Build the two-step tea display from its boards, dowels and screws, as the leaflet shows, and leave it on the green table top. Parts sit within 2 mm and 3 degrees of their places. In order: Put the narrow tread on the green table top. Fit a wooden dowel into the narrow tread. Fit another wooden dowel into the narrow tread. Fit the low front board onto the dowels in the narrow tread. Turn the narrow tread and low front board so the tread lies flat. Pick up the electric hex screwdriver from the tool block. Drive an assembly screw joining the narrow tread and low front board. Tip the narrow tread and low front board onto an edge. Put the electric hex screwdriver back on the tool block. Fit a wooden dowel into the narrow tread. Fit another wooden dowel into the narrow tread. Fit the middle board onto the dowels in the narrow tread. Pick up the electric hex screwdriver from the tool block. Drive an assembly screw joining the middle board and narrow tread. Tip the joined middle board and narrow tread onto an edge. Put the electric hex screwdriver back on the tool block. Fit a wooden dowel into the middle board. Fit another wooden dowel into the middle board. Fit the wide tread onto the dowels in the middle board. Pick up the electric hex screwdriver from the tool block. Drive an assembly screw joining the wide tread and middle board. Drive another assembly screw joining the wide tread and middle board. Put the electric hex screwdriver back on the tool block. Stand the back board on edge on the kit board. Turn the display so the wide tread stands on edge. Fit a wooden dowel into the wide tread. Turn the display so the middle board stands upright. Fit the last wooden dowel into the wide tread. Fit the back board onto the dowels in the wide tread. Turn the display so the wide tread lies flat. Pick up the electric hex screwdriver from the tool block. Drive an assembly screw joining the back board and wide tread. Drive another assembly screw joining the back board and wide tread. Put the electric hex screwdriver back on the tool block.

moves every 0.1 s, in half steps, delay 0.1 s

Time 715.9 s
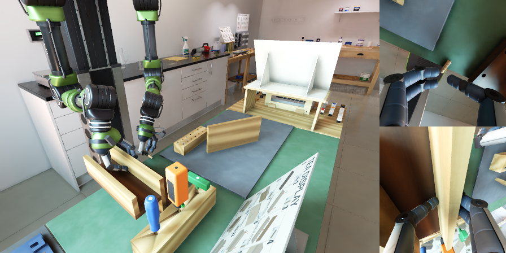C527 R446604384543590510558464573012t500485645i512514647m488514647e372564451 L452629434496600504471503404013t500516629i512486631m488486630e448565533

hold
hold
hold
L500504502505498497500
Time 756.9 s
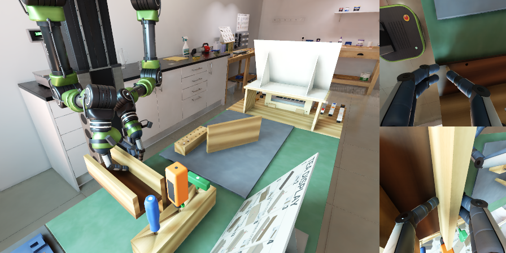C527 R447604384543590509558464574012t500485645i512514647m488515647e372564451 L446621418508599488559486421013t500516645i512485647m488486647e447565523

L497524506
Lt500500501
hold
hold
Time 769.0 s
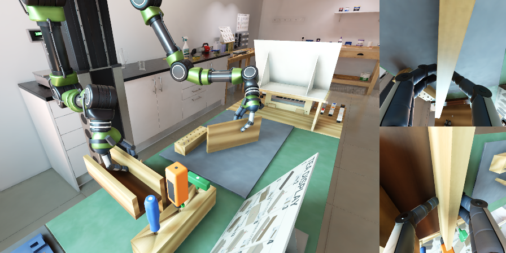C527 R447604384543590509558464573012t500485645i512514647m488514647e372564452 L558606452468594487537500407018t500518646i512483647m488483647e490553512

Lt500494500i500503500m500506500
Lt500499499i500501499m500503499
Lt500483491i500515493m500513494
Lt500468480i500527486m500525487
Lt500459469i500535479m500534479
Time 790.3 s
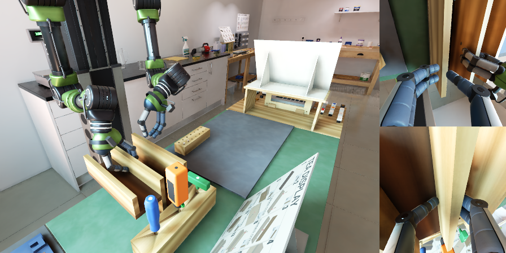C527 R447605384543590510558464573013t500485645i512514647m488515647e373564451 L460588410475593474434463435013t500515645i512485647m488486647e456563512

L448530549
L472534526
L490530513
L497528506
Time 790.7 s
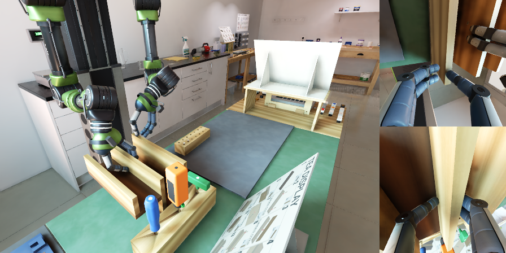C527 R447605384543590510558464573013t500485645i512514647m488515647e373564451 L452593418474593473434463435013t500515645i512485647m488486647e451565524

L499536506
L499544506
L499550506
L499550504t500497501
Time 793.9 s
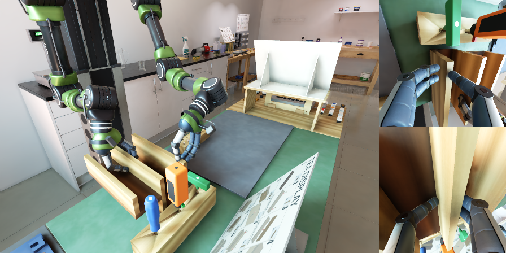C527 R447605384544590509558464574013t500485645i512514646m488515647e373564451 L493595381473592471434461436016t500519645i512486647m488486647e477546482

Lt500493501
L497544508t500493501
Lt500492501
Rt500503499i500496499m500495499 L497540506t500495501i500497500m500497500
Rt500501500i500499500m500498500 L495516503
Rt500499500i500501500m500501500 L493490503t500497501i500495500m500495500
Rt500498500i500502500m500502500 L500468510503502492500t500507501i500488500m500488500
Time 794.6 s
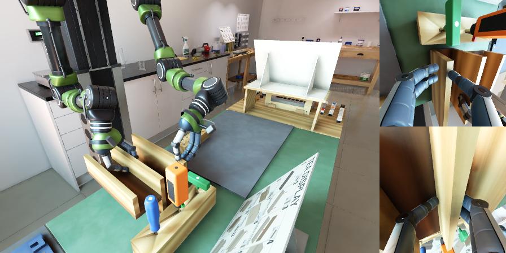C527 R447605384544590509558464574014t500485645i512515647m488515647e373564451 L493594381473592472434461436018t500518646i512483647m488483647e477547482

R500498500t500496500i500503500m500503500 L511452522498506488500t500519500i500481500m500481500
Rt500494500i500504499m500504499 L524456542489514480500t500529499i500475500m500475500
Rt500488501i500508500m500508499 L534474558484518473500t500530499i500473500m500473500
Rt500488501m500506500 L539494563480522471500t500528499i500472500m500472500
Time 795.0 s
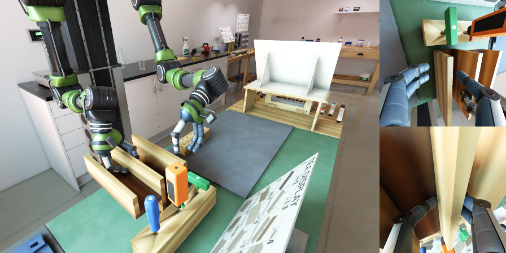C527 R447605383543590510558464573021t500481645i512519646m488519647e373565451 L496588385480593471428466440061t500540647i512462647m488462647e476549485

R497494504t500489501m500504500 L540500557481522469500t500527499i500473499m500473499
R500464502t500491501i500502500 L537502548481524469500t500519499i500480499m500480499
R500428500 L532502543481524469500i500489499m500489499
R502398502498500500500t500501500 L526502538481524469500
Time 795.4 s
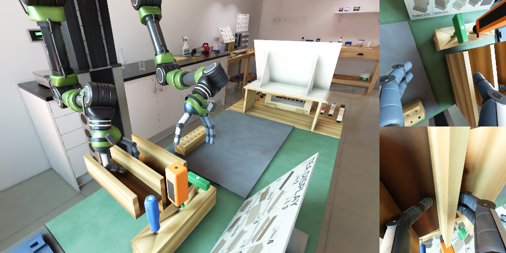C527 R447601384543590510558464573037t500470646i512525647m488524647e373564451 L504588395493592461414475456122t500571646i512431647m488431647e474554494

R506390511494502501500t500504500 L523504536480522471500
R523402534483504505500t500505500 L519502531478522470500
R542422555472508510500 L518502527478522470500
R556462569464510513500 L517504523479522468500
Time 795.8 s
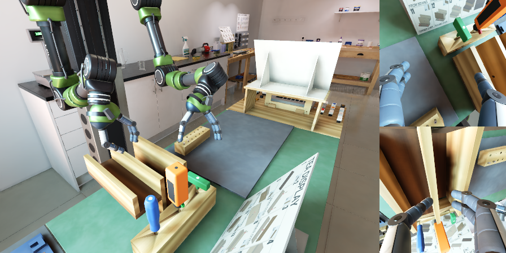C527 R450583386542591503560470575034t500473646i512525647m488524647e376565447 L508588400504586449405487471126t500572646i512429647m488429646e471557500

R562502572460510512500 L513504520481522469500
R558550568462508510500 L511504518481522469500
R550576558466508509500 L510504516481522469500
R530564539479504505500 L508504511479522468500
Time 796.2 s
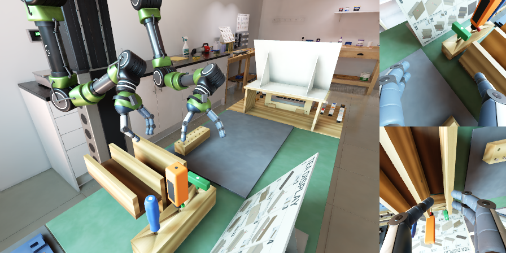C527 R461587399533591475567496574033t500474646i512525647m488524647e376565444 L511589403512576436401506487126t500572646i512429647m488429646e468560507

L506504511480522471500
R501508504 L505502509480524471500
R498502502 L503504507481524469500
L501504504479522468500
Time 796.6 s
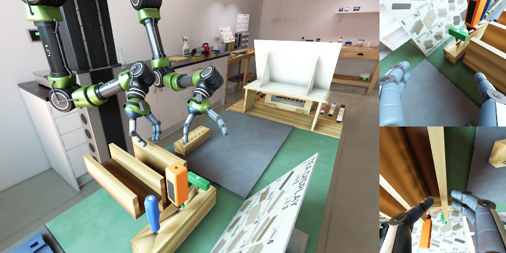C527 R463591401532590471567500574033t500474646i512525647m488524647e375565444 L513589405515565426402521499126t500572646i512429647m488429646e466561510

L502504502479522468500
L498504500478522470500
L497504495478522470500
L493506491479522468500
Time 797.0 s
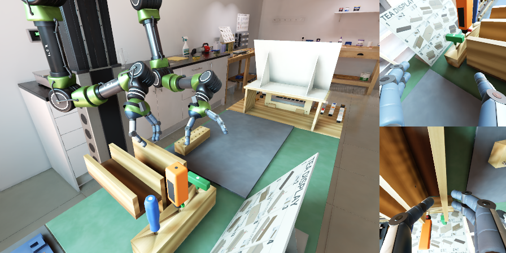C527 R463591401532590471567500574033t500474646i512525647m488524647e375565444 L513590404515551416409540508126t500572646i512429647m488429646e463562514

L490506488481522469500
L484504483481522469500
L481504477478522470500
L478504470478522470500
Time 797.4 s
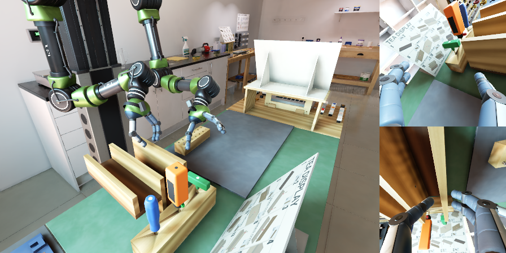C527 R463591401532590472567500574033t500474646i512525647m488524647e375565444 L511590401512537408420558514126t500572646i512429647m488429646e462563515

L475504466479522468500
L472504461481522469500
L470504461480522471500
L478502472487516480500
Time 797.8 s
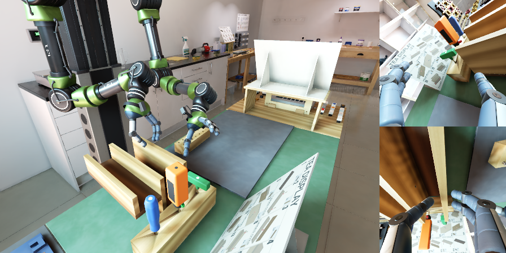C527 R463591401532590472567500574033t500474646i512525647m488524647e375565444 L507591395504523403435574515126t500572646i512429647m488429646e462563514

hold
hold
L498498502
hold
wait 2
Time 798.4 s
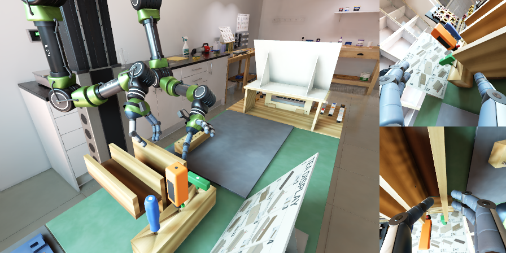C527 R463591401532590472567500574033t500474646i512525647m488524647e375565444 L504591392500519402441579515126t500572646i512429647m488429646e462562512

L500500500
hold
hold
L498498500
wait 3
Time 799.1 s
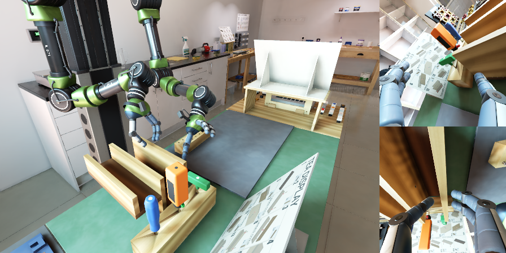C527 R463591401532590472567500574033t500474646i512525647m488524647e375565444 L504591392500519402441579515126t500572646i512429647m488429646e462562512

R507522495
R516544488500500502500
R521560483
R521560481
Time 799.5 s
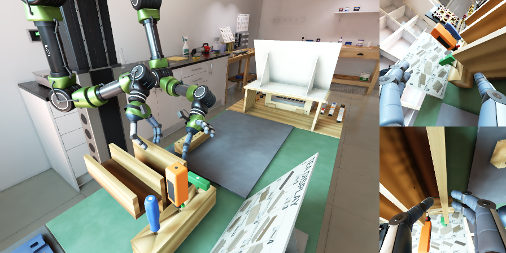C527 R464595400532590471567500574033t500474646i512525647m488524647e376565444 L504591391500519402441579515126t500572646i512429647m488429646e462562512

R519552485
R514542488
R507526493
hold
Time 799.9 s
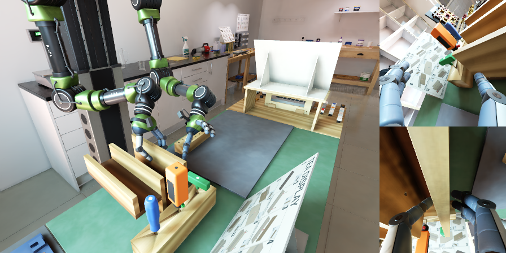C527 R468605397531591472567500574033t500474646i512525647m488524647e378565444 L504591391500519402441579515126t500572646i512429647m488429646e462562512

hold
Rt500505500i500495500m500496500
Rm500495500
Rt500505500i500495500m500495500
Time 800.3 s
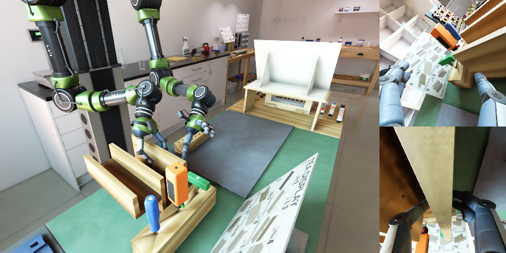C527 R468606396531591471567500574032t500475646i512524647m488524647e379565444 L504591391500519402441579515126t500572646i512429647m488429646e462562512

Rt500505500i500495500m500495500
Rt500505500i500495500m500495500
Rt500505500i500495500m500495500
Rt500505500i500494500m500495500
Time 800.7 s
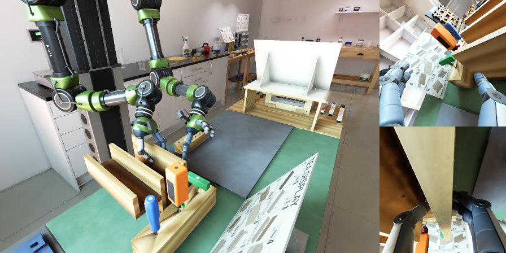C527 R468606396531591471567500574019t500482646i512518647m488518647e379565444 L504591391500519402441579515126t500572646i512429647m488429646e462562512

Rt500505500i500500499m500500499
Rt500505500
Rt500508496i500492497m500492497
Rt500523487i500477491m500478492
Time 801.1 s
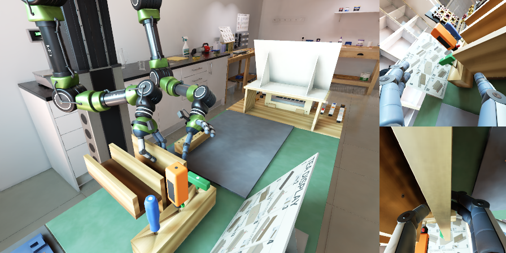C527 R468606397531591471567500574013t500487646i512517647m488517647e379565444 L504591392500519402441579515126t500572646i512429647m488429646e462562512

Rt500535475i500466483m500467484
Rt500538471i500464480m500464480
R498498502m500465480
hold
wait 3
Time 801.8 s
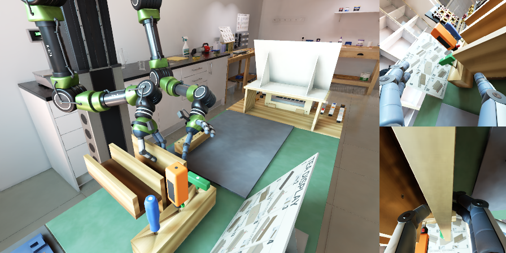C527 R469606396531591472567500574008t500489644i512514646m488514646e379565444 L504591391500519402441579515126t500572646i512429647m488429646e462562512

hold
hold
R498496502
R498494502
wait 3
R489486492509502491500
R481476481519500481500
R472470473526500476500
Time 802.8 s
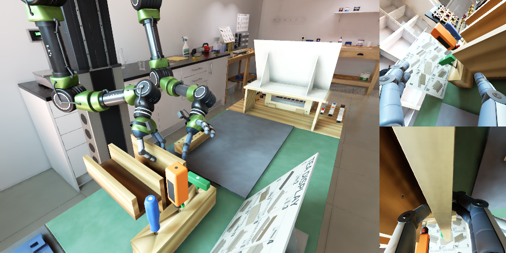C527 R468605396534591475567495574008t500489644i512514646m488514646e378565444 L504591391500519402441579515126t500572646i512429647m488429646e462562512

R468470471528500474500
R468470469528502474500
R466474469528502474500
R466476469528500474500
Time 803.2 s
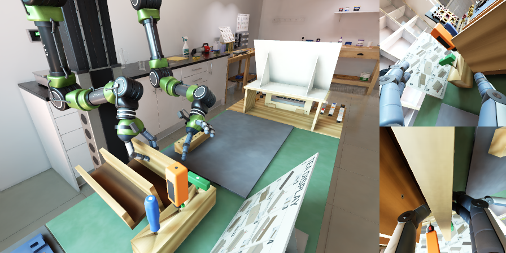C527 R463600390549587491564471571008t500489644i512514646m488514646e373565447 L504591391500519402441579515126t500572646i512429647m488429646e462562512

R466480469528500474500
R466484469528500474500
R466486469528500474500
R466484469528500474500
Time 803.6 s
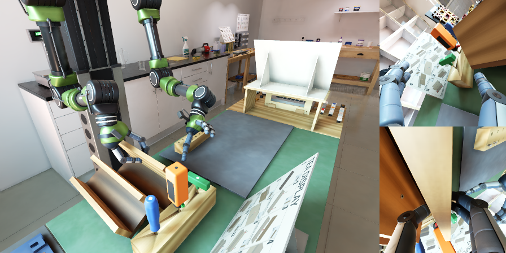C527 R457597384563578506557448564008t500489644i512514646m488514646e372564451 L504591391500519402441579515126t500572646i512429647m488429646e462562512

R467482467528500476500 L493498503498500498500
R467478467528502476500 L462504496492506489500
R465474462526502476500 L427510491487512480500
R461470462528500474500 L399516485484516473500
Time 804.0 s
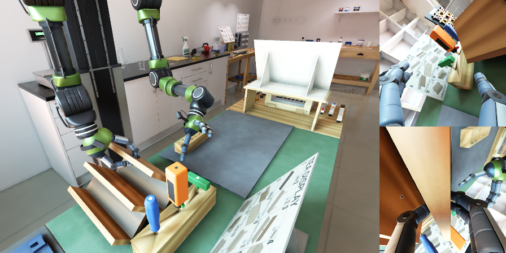C527 R452594378574564519548429552008t500488644i512513646m488513646e376565450 L501592391499516401444582514126t500572646i512429647m488429646e461563513

R458468459528500474500 L391516483482518471500
R456472457530500474500 L392516481480518471500
R458474455528500474500 L394516482480518471500
R458478455530500474500 L393516484480518471500
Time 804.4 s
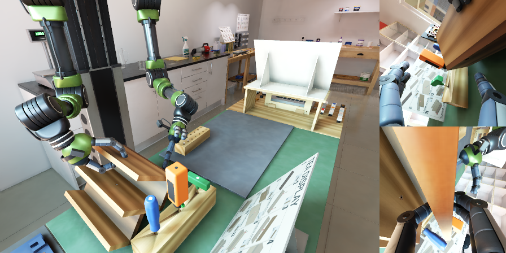C527 R444588370584544530532413537008t500489644i512513646m488514646e381565442 L479595387489505401463593509126t500572646i512429647m488429646e455564518

R456482455530500474500 L393516484482518471500
R456486455530500474500 L393516484482518471500
R456488455530500474500 L394514482482518471500
R456492455530500474500 L394514482480518471500
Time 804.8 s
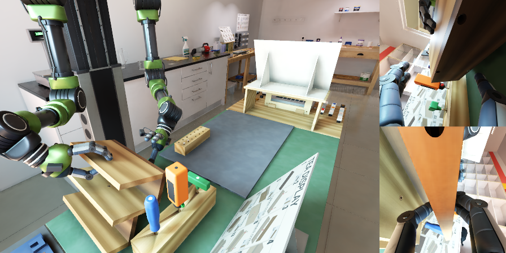C527 R438586363590526536519404522008t500489644i512513646m488514646e382564433 L462598384480498402479598502126t500572646i512429647m488429646e452564519

R456496455530500474500 L399512483482516473500
R458498459528500476500 L431510491487512480500
R461502464526500478500
R466504469523500479500 L493498503498502498500
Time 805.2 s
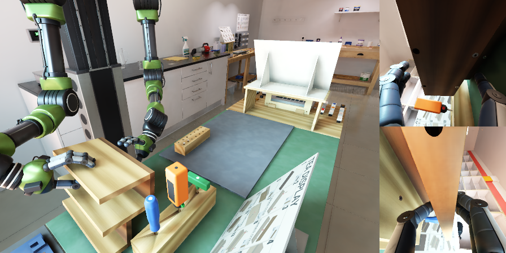C527 R431585354592504539503400504008t500489644i512513646m488514646e381562422 L446600381470492405494600493126t500572646i512429647m488429646e451564517

R470506473521500483500
R478504483514500488500
R489500494
hold
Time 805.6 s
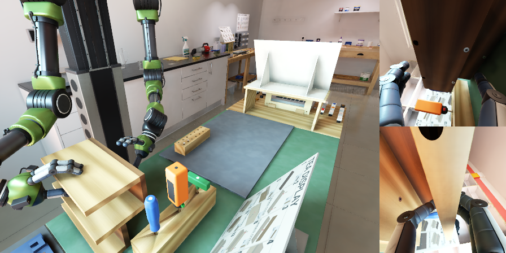C527 R426586350592490539492401493008t500489644i512513646m488514646e379560413 L446600381470492405494600493126t500572646i512429647m488429646e451564517

hold
hold
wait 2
L489494482
L479490462
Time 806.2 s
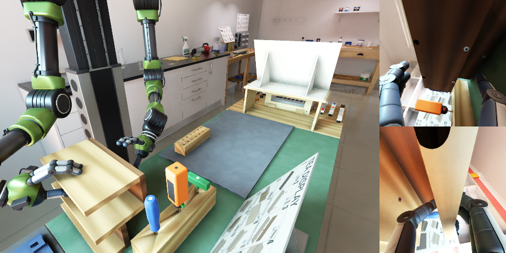C527 R426586350592490539492401493008t500489644i512513646m488514647e378560412 L446600381470492405494600493126t500572646i512429647m488429646e451564517

Rt500537473m500465479 L474486447498498502500
L476486448
L479488452
L484492459
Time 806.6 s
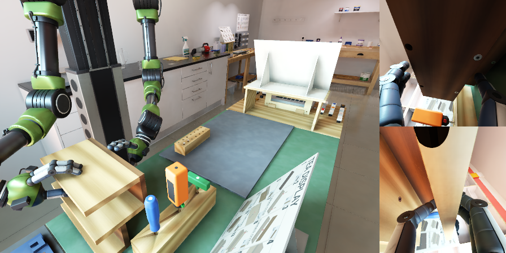C527 R426586350592490539492401493008t500489644i512513646m488514647e378560412 L442598371471491405493599492126t500572646i512429647m488429646e451563510

L490496474
hold
hold
Lt500496500i500504500m500505500
